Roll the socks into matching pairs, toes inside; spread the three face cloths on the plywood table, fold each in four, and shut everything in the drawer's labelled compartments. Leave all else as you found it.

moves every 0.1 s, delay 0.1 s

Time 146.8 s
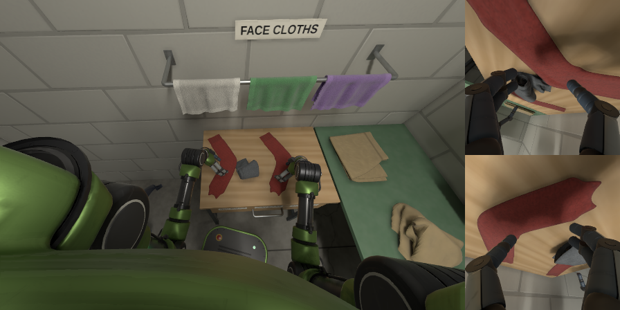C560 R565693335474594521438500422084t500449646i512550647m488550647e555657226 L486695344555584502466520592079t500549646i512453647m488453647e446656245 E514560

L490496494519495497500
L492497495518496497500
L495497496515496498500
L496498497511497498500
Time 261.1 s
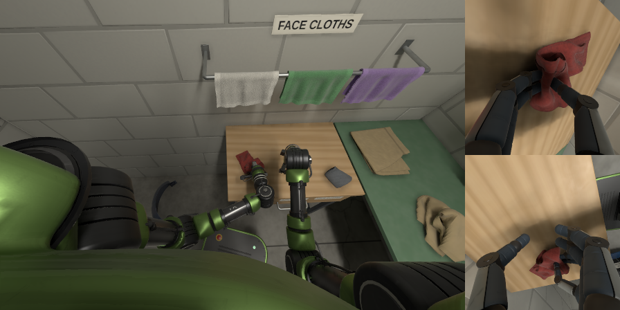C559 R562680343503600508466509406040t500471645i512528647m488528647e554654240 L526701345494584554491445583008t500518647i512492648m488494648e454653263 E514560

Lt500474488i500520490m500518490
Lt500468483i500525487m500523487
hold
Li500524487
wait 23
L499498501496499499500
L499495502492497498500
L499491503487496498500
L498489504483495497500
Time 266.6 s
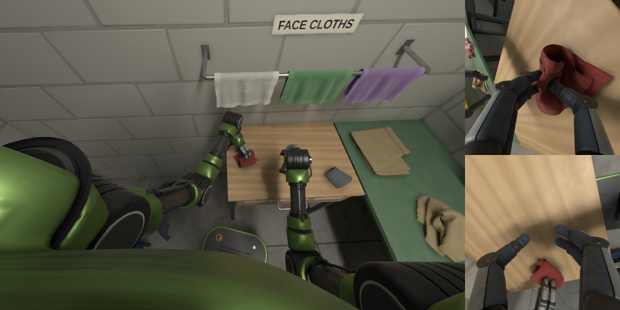C559 R562680343503600508466509406040t500471645i512528647m488528647e554654239 L516693361550571451450570551003t500513644i512492648m488493648e464643300 E514560

L490508513491489490500
L491508512493491492500
L492508511495493494500
L494507510496494495500
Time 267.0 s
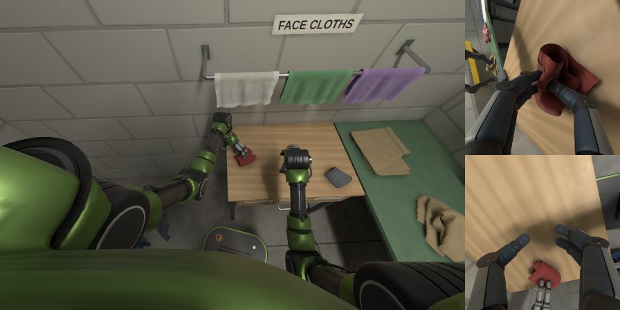C559 R562680343503600508466509406040t500471645i512528647m488528647e555654239 L513695366565558451454581535003t500513644i512492648m488493648e461642304 E514560

L496505512498493497500
L497503515499492498500
L499502519500491499500
L500501524500490500500
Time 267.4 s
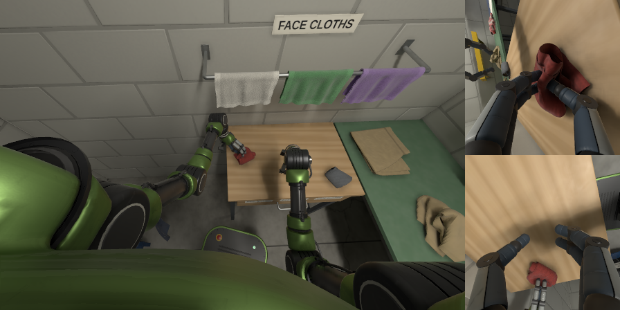C559 R562680343503600508466509406040t500471645i512528647m488528647e555654239 L512697370571553454455585529003t500513644i512492648m488493648e459640308 E514560

L501500528500490501500
L502500529500489501500
L502500529501490501500
L503500528501490501500
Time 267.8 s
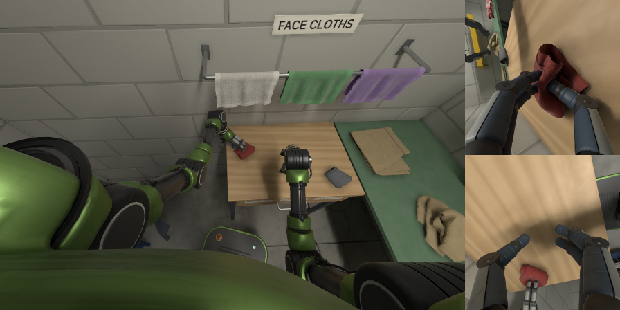C559 R562680343503600508466509406040t500471645i512528647m488528647e555654239 L512698378575553461453585524003t500513644i512492648m488493648e459636314 E514560

L503499527501490502500
L504499526501490502500
L504499525500491501500
L504499523500492501500
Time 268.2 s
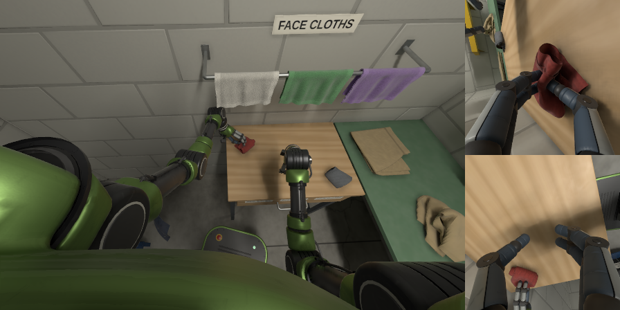C559 R562680342503600508466509406040t500471645i512528647m488528647e555654239 L513698388578554470449584519003t500513644i512492648m488493648e460631320 E514560

L504499518500493501500
L503500513501495501500
L502500507
hold
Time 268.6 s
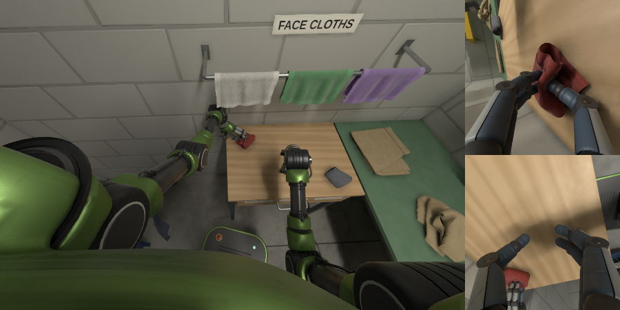C559 R562680342503600508466509406040t500471645i512528647m488528647e555654239 L514698396580555478447583514003t500513644i512492648m488493648e461626325 E514560

L500499500500499500500
hold
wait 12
L501498499t500475487i500524487
L502497499t500484493i500515492m500514492
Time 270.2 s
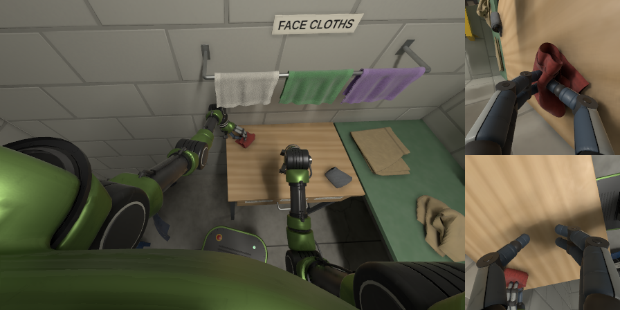C559 R562680342503600508466509406040t500471645i512528647m488528647e555654239 L515698397581555479446583514003t500513644i512492648m488493648e462625326 E514560

L502496498t500499499i500498497m500498497
L501496498t500508501i500488498m500488498
L501495498t500510502i500487499m500487499
L500495499t500510502i500488499m500488499
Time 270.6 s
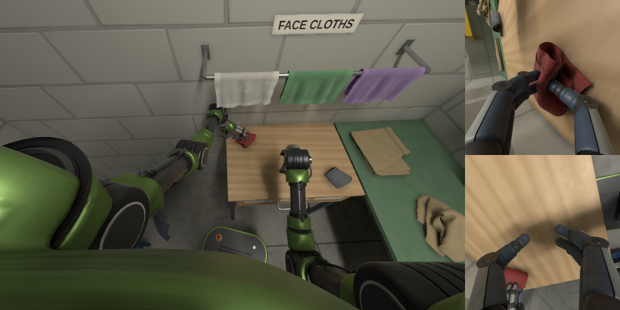C559 R562680342503600508466509406040t500471645i512528647m488528647e555654239 L515697397581555479446583514009t500514644i512488647m488488647e462626325 E514560

L498494499t500508501i500494500m500494500
L494495500500499500500t500504501i500499500m500498500
L489494501t500499499i500500501
L485494502t500493498i500504499m500503499
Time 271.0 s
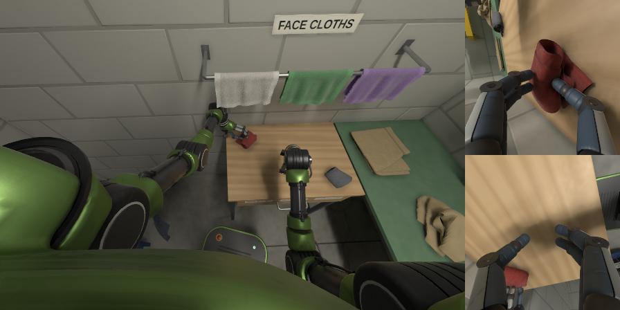C559 R562680342503600508466509406040t500471645i512528647m488528647e554654239 L515696397581555479446583514030t500525646i512478646m488478646e461627325 E514560

L481494502500499499500t500487496i500507498m500507498
L480494503t500499500i500502500m500501500
L485496502t500497499i500504499m500504499
L492497500t500506502i500497501m500497501
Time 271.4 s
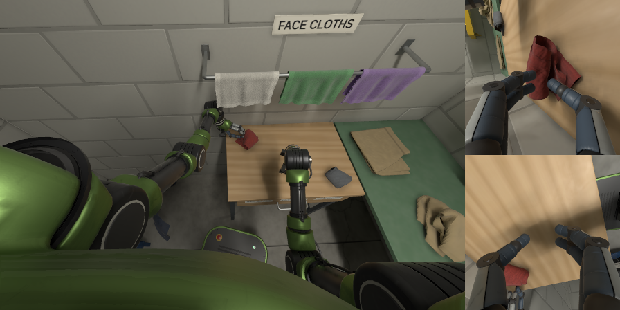C559 R562680342503600508466509406040t500471645i512528647m488528647e554654239 L509694398581555480447584513017t500516643i512482645m488482645e459628324 E514560

Li500497501m500498501
hold
hold
hold
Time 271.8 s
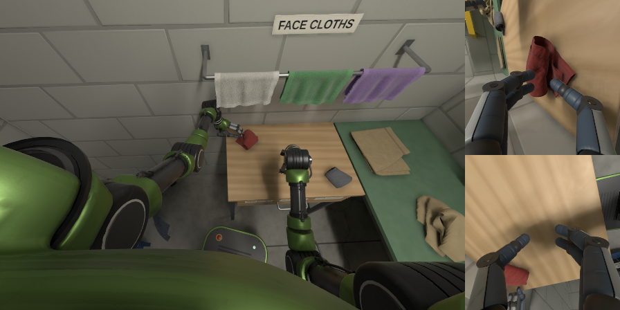C559 R562680342503600508466509406040t500471645i512528647m488528647e555654239 L507693399581555480447584513025t500522645i512480647m488480646e458628324 E514560

R500498499501501503500t500502500i500499500m500498500 L497498498501499499500t500505500i500495500m500494500
R500497500501503507500t500506499i500495499m500495499 L495497497501498498500
R500495500502505513500t500502500i500498500m500497500 L492495495502497496500
R500494500503507517500t500506499i500495499m500494499 L490493493503496494500
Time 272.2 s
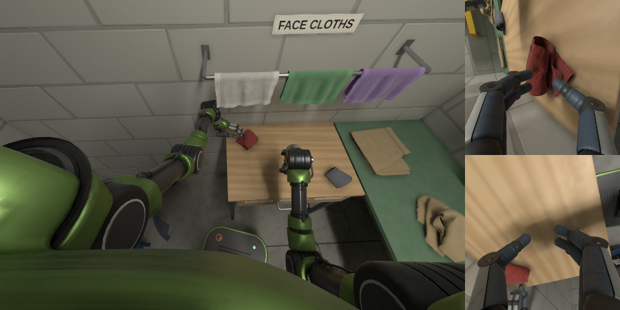C559 R562680342499600509464508407035t500474645i512525646m488525647e555654239 L506693398582554482448584513033t500526645i512476647m488475646e457629323 E514560

R499494500503508519500t500499500i500501500m500501500 L489492492504495493500i500499500
R499493500503508519500 L489491491505495493500
R499492500503508520500t500497501i500502501 L490491491505495493500
R499492500503508520500 L492490490504495493500
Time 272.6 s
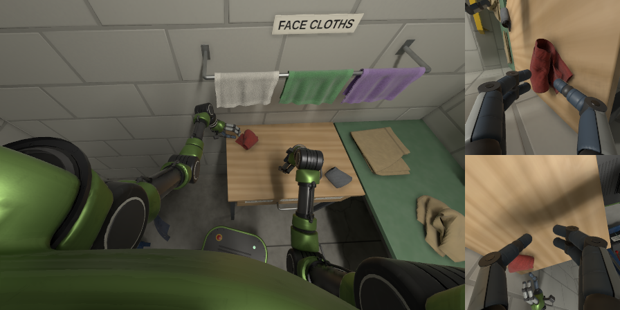C559 R561678343481597513456503410033t500475645i512525646m488524646e555654239 L503691397586549488453587514035t500527645i512474647m488474646e454635316 E514560

R499492500503508520500 L493490490504495493500
R498492500503508520500 L494490489505495493500
R497491500503508520500 L496490488505495492500
R497490500503508520500 L497490487505494491500
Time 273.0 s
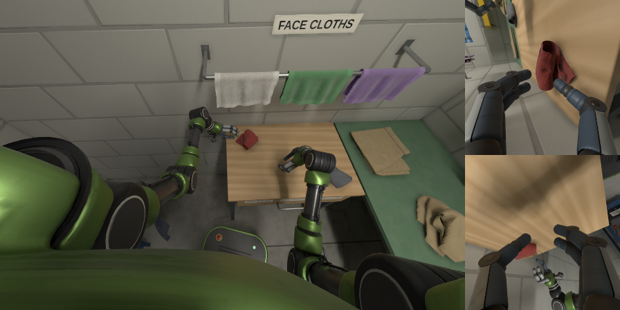C559 R560675344458589519447494415036t500473646i512526647m488526646e556654239 L500687394591542496459590516035t500527645i512474647m488474646e451641308 E514560

R497489501504508520500 L497489486505494491500
R496489501504508519500 L497489485506494491500
R495488501503507520500 L497488483506494491500
R495488500503507520500 L498488482506494491500
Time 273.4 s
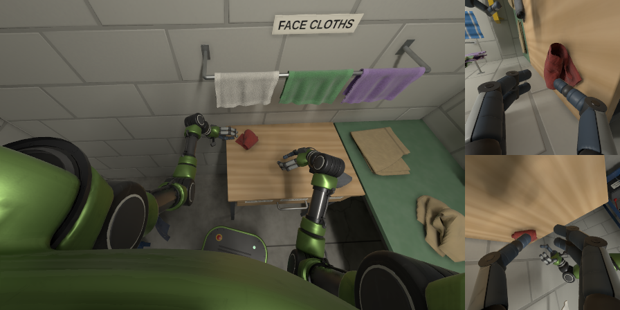C559 R559672344441576528442484420036t500473646i512526647m488526646e556654237 L499684390594533505467592519035t500527645i512474647m488474646e449646298 E514560

R495488500503508520500 L498488482506493491500
R494488500503508520500 L498488482506493491500
R494487501503508520500 L498488482506494491500
R494486501503508520500 L499487482506494491500
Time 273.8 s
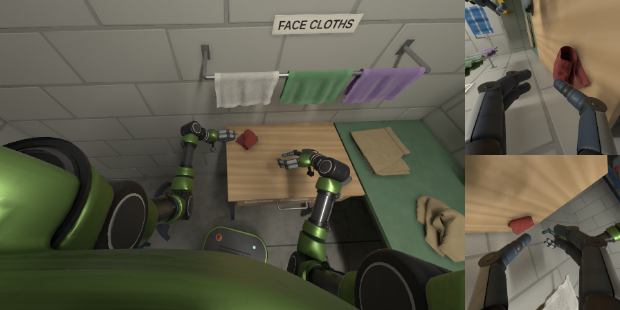C559 R556667345428560536440473425036t500473646i512526647m488526646e555654235 L499680384596522515475594524035t500527645i512474647m488474646e448650287 E514560

R494486501503508520500 L499487482506494491500
R494486501503508520500 L499486482505494491500
R494486501504508520500 L499486483505494491500
R494486501504508519500 L499485484506494491500
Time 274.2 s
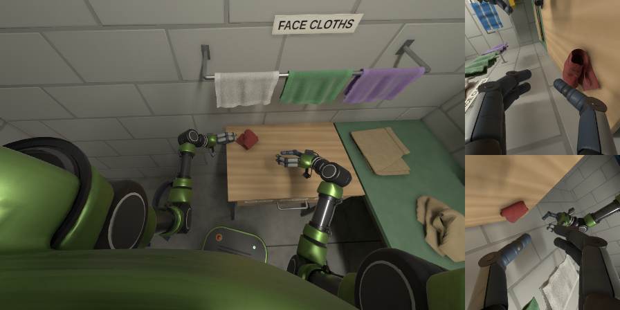C559 R554662346420541544441462429036t500473646i512526647m488526646e554654233 L499675379597511522482594528035t500527645i512474647m488474646e447652276 E514560

R493487501503508519500 L499485485506493491500
R493488501503508520500 L500485486506493491500
R493488501503508520500 L500484486506493490500
R494487501503508520500 L500484487506493490500
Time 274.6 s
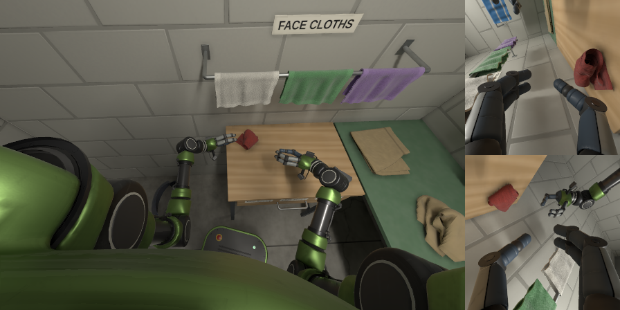C559 R552657347418521553444451433036t500473646i512526647m488526646e552654229 L498670374595500530489594533035t500527645i512474647m488474646e447654266 E514560

R493487501503508520500 L500483487507493490500
R493487501504508520500 L500482488507493490500
R493488501504508520500 L500481488507493490500
R493487501503508520500 L500481489506493490500
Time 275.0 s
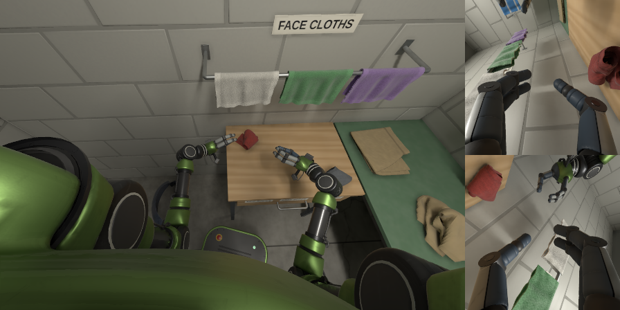C559 R550653348421500561451441436036t500473646i512526647m488526646e551653225 L498664371592487537497592540035t500527645i512474647m488474646e447654257 E514560

R493487501503508520500 L500480489506493490500
R493487501503508520500 L500479489507493490500
R493487502503508520500 L500479489507493490500
R493487502503508520500 L500478490507493490500
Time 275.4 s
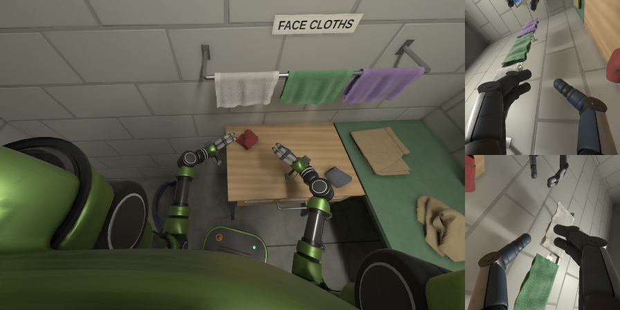C559 R548648349429480568459433438036t500473646i512526647m488526646e549653221 L498657367586474543504589546035t500527645i512474647m488474646e447653250 E514560

R493487502504508520500 L500477490506493490500
R492487502504508520500 L501476491506493490500
R492487501503508520500 L501476491507493490500
R492486502503508520500 L501476491507493490500
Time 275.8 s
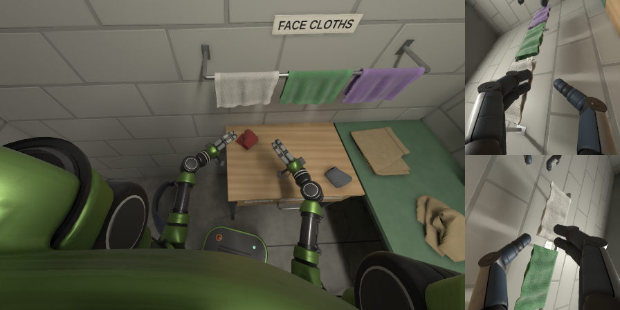C559 R546644350442462573470427438036t500473646i512526647m488526646e550652216 L498649365579461548510584553035t500527645i512474647m488474646e446652244 E514560

R493486502503507519500 L500476492506493490500
R493488501503506517500 L500478493505494491500
R494490501503505514500 L500482494505495493500
R496492500502504510500 L500486496504496495500
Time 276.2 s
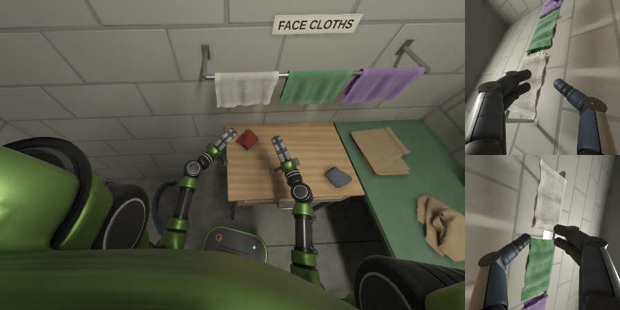C559 R544639351456450575480424438036t500473646i512526647m488526646e551651214 L498642363571451550514580559035t500527645i512474647m488474646e445651239 E514560

R497495500501503506500 L500492497
hold
hold
hold
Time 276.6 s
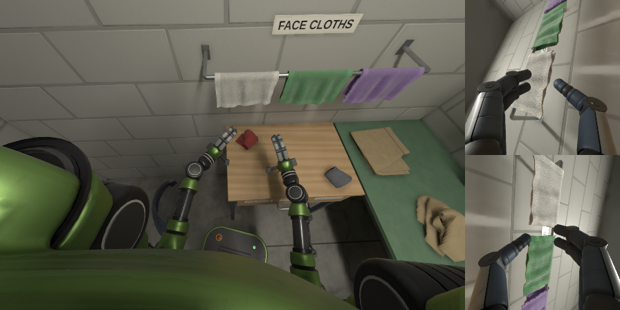C559 R543638352464446576484423438036t500473646i512526647m488526646e553651213 L498639362567446551515577562035t500527645i512474647m488474646e444651238 E514560

R500499499 L500499499
hold
B502497504
B507489517
B514477535
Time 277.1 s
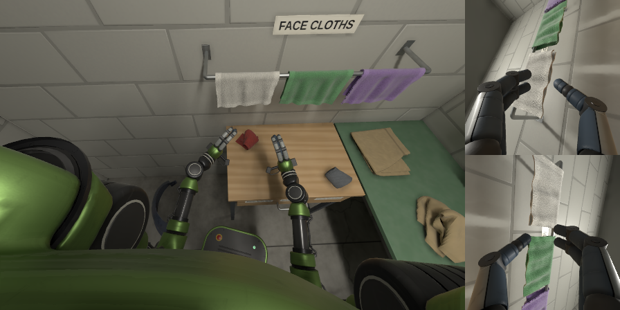C559 R543637352464446576485423438036t500473646i512526647m488526646e553651213 L498639362567446551515577562035t500527645i512474647m488474646e444651238 E514560

L504500501500500500500 B521467551
B526461559
B527460561
B524463557
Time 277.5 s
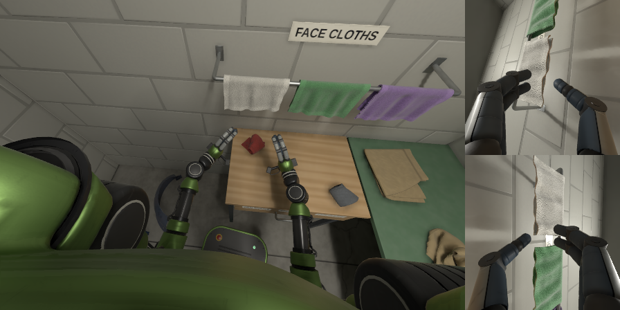C560 R545640353462445575486423437036t500473646i512526647m488526646e555654213 L500641362566446553513577563035t500527645i512474647m488474646e446653237 E514560

L497500500 B519470547
B512481531
B505493513
hold
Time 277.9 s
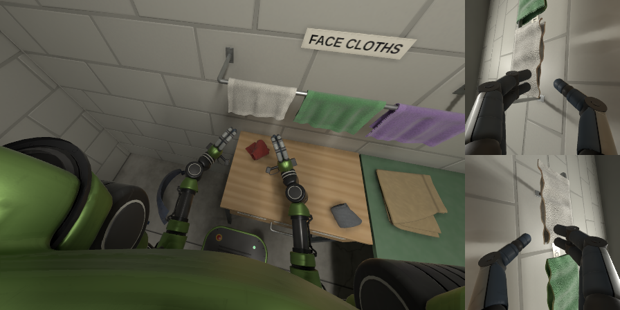C561 R543644351464446576485423438036t500473646i512526647m488526646e552657211 L498645361567446551515577562035t500527645i512474647m488474646e443657236 E514560

hold
hold
hold
hold
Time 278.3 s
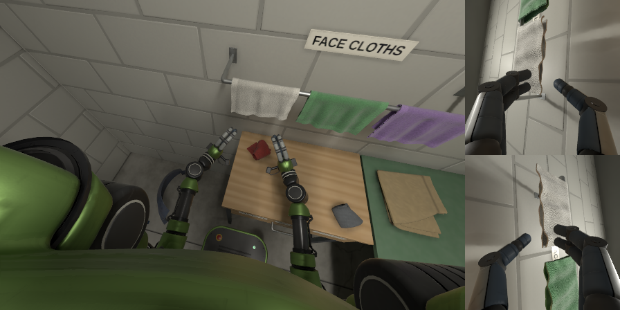C560 R546640347465446576484423438036t500473646i512526647m488526646e555654208 L501641358567446550516577562035t500527645i512474647m488474646e446653234 E514560

hold
hold
hold
R501494503502500499500 L499495504502500499500
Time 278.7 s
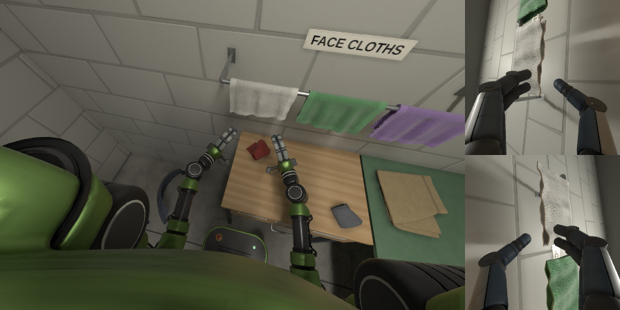C560 R542641347464446576484423438036t500473646i512526647m488526646e552654208 L497642357567446551515577562035t500527645i512474647m488474646e442654233 E514560

R504489509504500499500 L500491511504500499500
R507483516507500498500 L501485518507501499500
R508479520509500497500 L502481523509501498500
R507476520510499497500 L501478523511501498500
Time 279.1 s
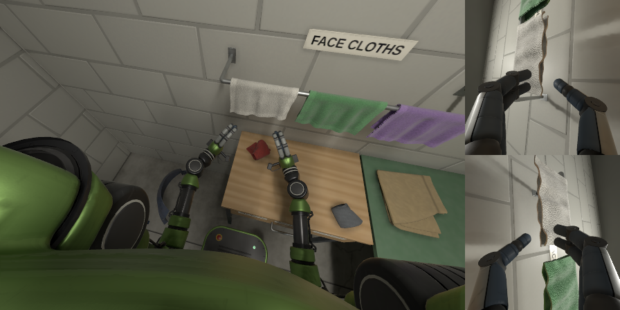C560 R543637351463442573483427434036t500473646i512526647m488526646e552655211 L498639361567443548516573566035t500527645i512474647m488474646e444655237 E514560

R506475517510499497500 L501478521511501498500
R505476512510499497500 L500478515510501498500
R503476507509500497500 L500479509509501498500
R502477503 L500479503506500499500
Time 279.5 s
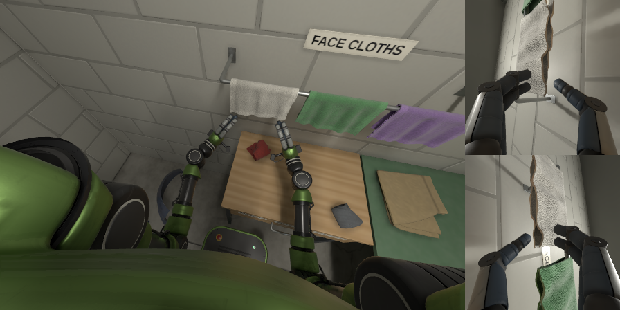C560 R550626361460436565482436425036t500473646i512526647m488526646e559653225 L503628373565436540518565574035t500527645i512474647m488474646e451653251 E514560

R500479501 L501480501
R500479500 L501480499
R499480499 L501480499
R499482499 L501482499
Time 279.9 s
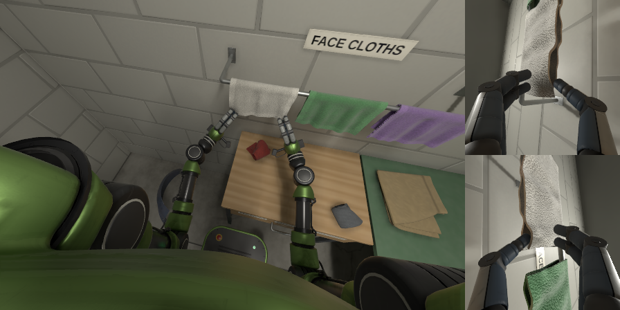C560 R546623357460434563481439423036t500473646i512526647m488526646e553657223 L498626368565434537519562577035t500527645i512474647m488474646e446657249 E514560

R498484499 L501483499
R499488499 L501487499
R499491499 L501489499
R499494499
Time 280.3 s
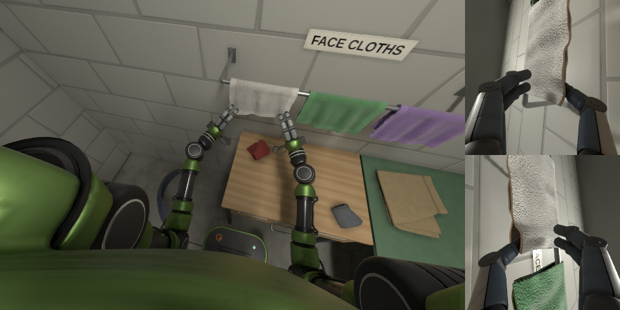C560 R545617357460434563481439424036t500473646i512526647m488526646e553657223 L499620368565434537519562576035t500527645i512474647m488474646e446657249 E514560

hold
hold
hold
hold
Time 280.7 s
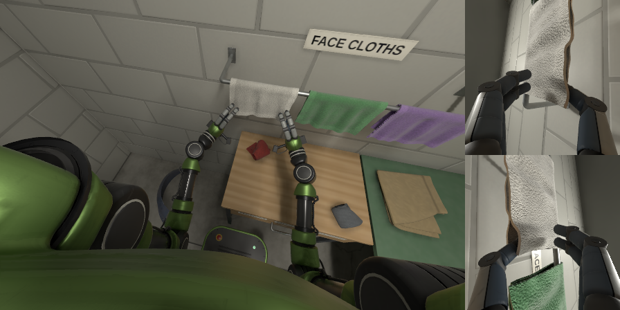C560 R545616357460434563481439424036t500473646i512526647m488526646e553657224 L499619368565434537519562576035t500527645i512474647m488474646e446657250 E514560

hold
R500500499
hold
hold
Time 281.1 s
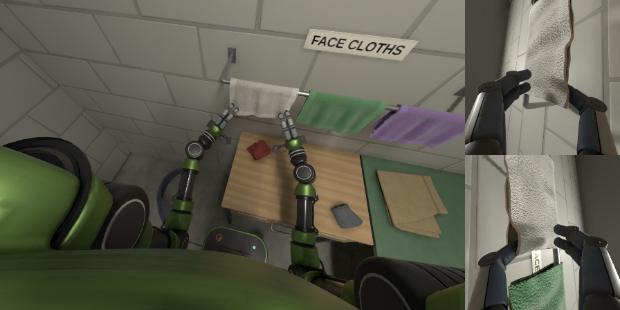C560 R545616357460434563481439424036t500473646i512526647m488526646e553657224 L499619368565434537519562577035t500527645i512474647m488474646e446657250 E514560

hold
hold
hold
hold
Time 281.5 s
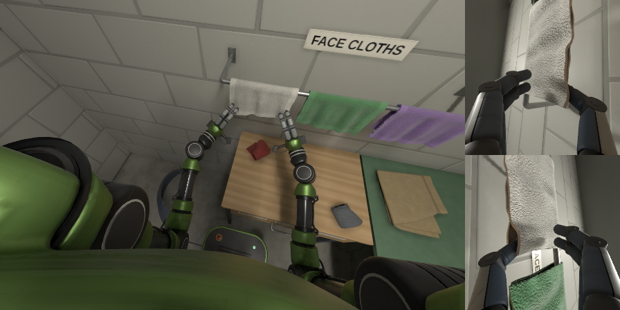C560 R545616357460434563481439424036t500473646i512526647m488526646e553657224 L499619368565434537519562576035t500527645i512474647m488474646e446657250 E514560

R500500500t500506500i500494500m500495500 L501500499t500496500i500505500m500504500
R501501500 L501501499
R501502501t500506500 L501502500t500496500i500505500m500504500
R501503500t500506500i500494500m500495500 L501502500t500496500i500505500m500504500
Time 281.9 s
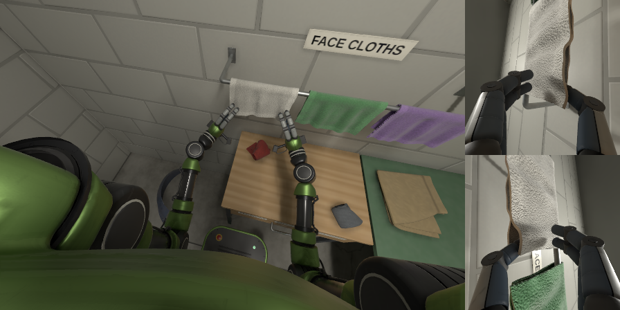C560 R545616357460434563481439424029t500477646i512522647m488523646e553657224 L499619368565434537519562576030t500524645i512477647m488476646e446657250 E514560

R500503500t500506500i500494500m500495500 L501502500t500496500i500505500m500504500
R500502500t500506500i500494500 L501502500t500496500i500505500m500504500
R500502500t500506500i500494500m500495500 L500502500t500496500i500505500m500504500
R500502501t500506500i500494500m500495500 L500502500t500496500i500505500m500504500
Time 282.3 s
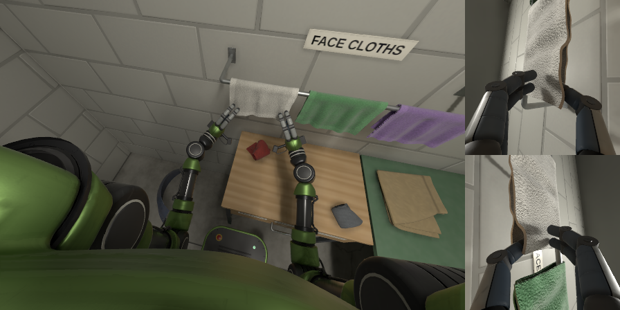C560 R550614363459434563481439423016t500483646i512516647m488517646e559654230 L504617374565434537518561577021t500520645i512483647m488480646e452654255 E514560

Rt500506500i500494500m500495500 L500502500t500496500i500505500m500504500
R501502500t500506500i500494500m500495500 L500502500t500496501i500505500m500504501
R501502500t500506500i500494500m500495500 L500502500t500496501i500505500m500504501
Rt500506500i500494500m500495500 L500502500t500496500i500505500m500505500
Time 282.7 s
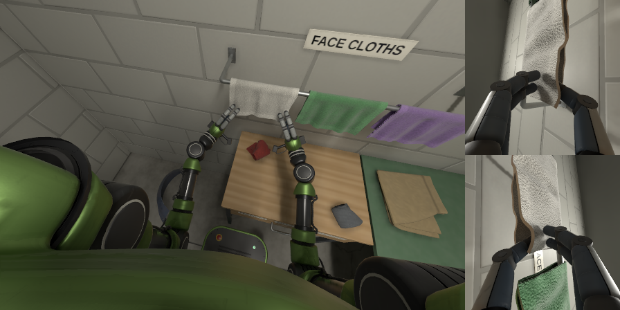C560 R550615364459434563481439423003t500491646i512509647m488512647e559654230 L504618374565434537518562577010t500515646i512489647m488485647e452654255 E514560

R500501500t500507499i500493499m500494499 Lt500494500i500506500m500506500
R500501499t500502499i500492499m500493499 Lt500494500i500506500m500506500
Ri500494498m500492499 Lt500495500i500506500m500506500
Rt500510496i500492496m500493497 Lt500494499i500507499m500506499
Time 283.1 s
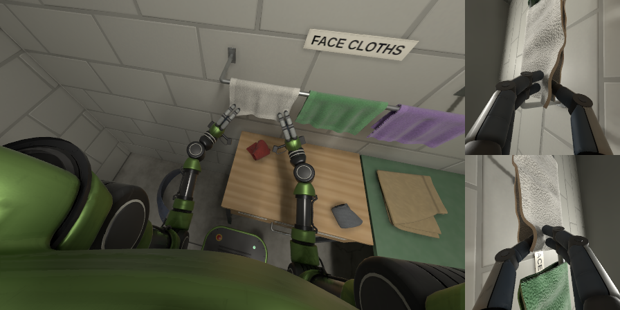C560 R550616364459434563481439423001t500491647i512508649m488511648e559654230 L504618375565434537518561577001t500510646i512493647m488490647e452654255 E514560

Rt500522490i500485492m500486493 Lt500493499m500507499
Rt500530483i500478488m500480489 Lt500497499i500504498m500507499
Rt500531480i500476486m500477487 Lt500496498i500505498m500504499
Rt500530481 Lt500486493i500513494m500510495
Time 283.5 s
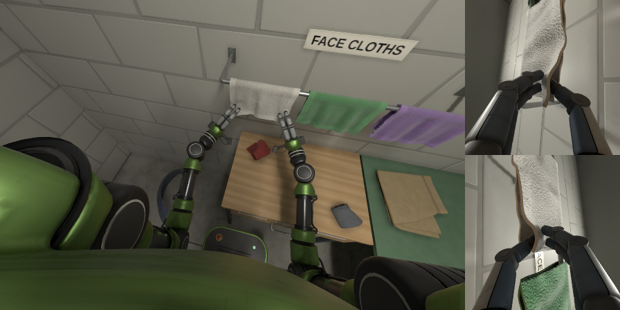C560 R546619358460434563481439424000t500492647i512506648m488511648e553657225 L500621369565434537519562577000t500509647i512494649m488494648e446657251 E514560

Ri500476487 Lt500476487i500521490m500517491
Lt500469481i500526485m500523487
Lm500522488
Li500525486
hold
R499500496 L499501497
R498502493501500500500 L498502493501500500500
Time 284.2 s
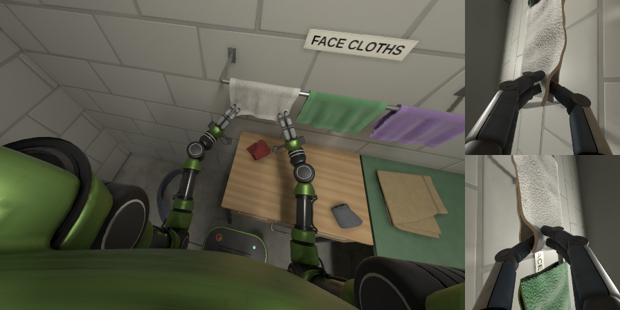C560 R546619358460434563481439424000t500493646i512506647m488511647e553657225 L500621369565434537519562577000t500507646i512496648m488496647e446657250 E514560

R497505487502500500500 L497505488502500499500
R495508482503500500500 L496507482504500499500
R494511477503500500500 L494509478
R494512474501500500500 L493511475501500500500
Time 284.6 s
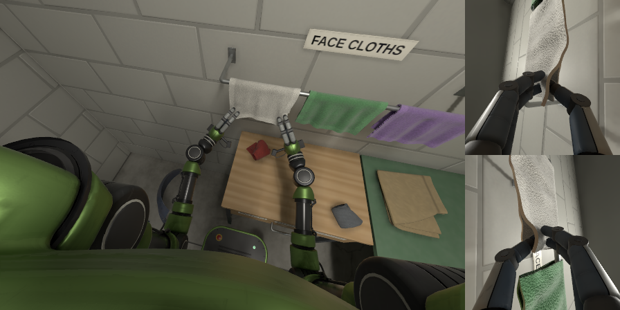C560 R549618360459433562481440422000t500493646i512506647m488511647e559654227 L503620371565432536519559578000t500507646i512496648m488496647e451654252 E514560

R493514472499500500500 L492512472498500500500
R492515469496500501500 L492514470496500501500
R492516468494500502500 L492515468494500501500
R492517466493500502500 L492515467494500502500
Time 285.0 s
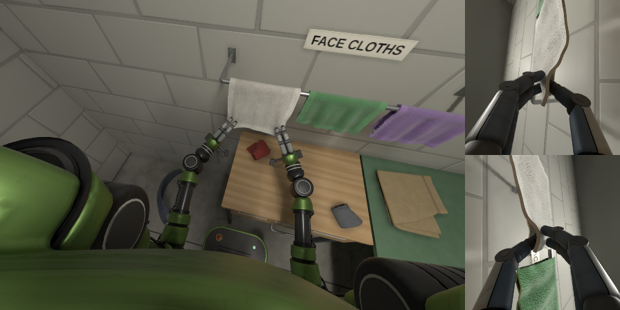C560 R543625346460433563481439423000t500493646i512506647m488511647e552655212 L496627358565433536519561577000t500507646i512496648m488496647e444655238 E514560

R492517466492500502500m500476488 L491515466492500502500
R492517466490500503500 L491514466490500503500
R492516466488499503500 L491514466487500503500
R492515467486499504500 L491514467486500503500
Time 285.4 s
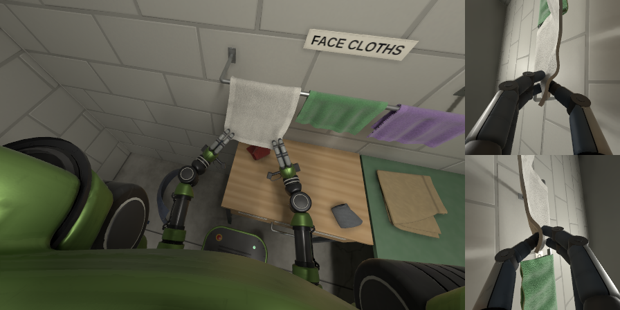C560 R540631336462439569482432429000t500493646i512506647m488511647e551652199 L494633347567439542517568571000t500507646i512496648m488496647e443652225 E514560

R492514468486500504500 L492513468486500503500
R493514470486500503500 L492512470486501503500
R494511475488500503500 L494509477489500503500
R496509480491500502500 L496506485492500502500
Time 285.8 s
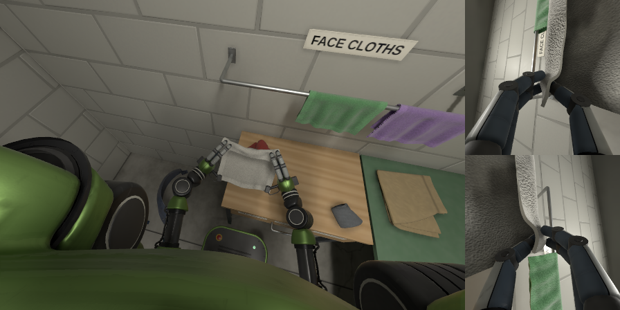C560 R537637324464450579486419443000t500493646i512506647m488511647e553646186 L491638336569450552515581557000t500507646i512496648m488496647e443646212 E514560

R497506487494500502500 L498503492
L499502497
hold
hold
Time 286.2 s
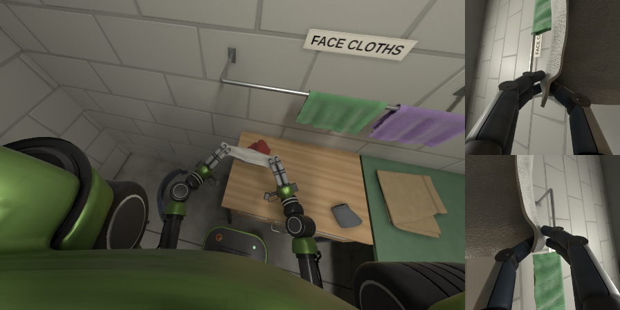C560 R536639320465455582488415448000t500493646i512506647m488511647e554642180 L490639333570454555513584553000t500507646i512496648m488496647e444643207 E514560

hold
hold
hold
hold
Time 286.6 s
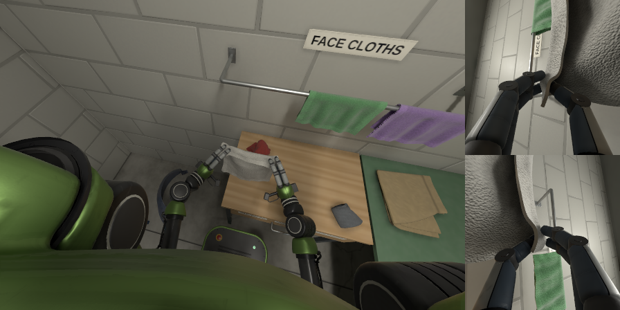C560 R536639320465455582488415448000t500493646i512506647m488511647e554642179 L490639333570454555513584553000t500507646i512496648m488496647e444643207 E514560

R500500501 L501500501
R500500502
hold
hold
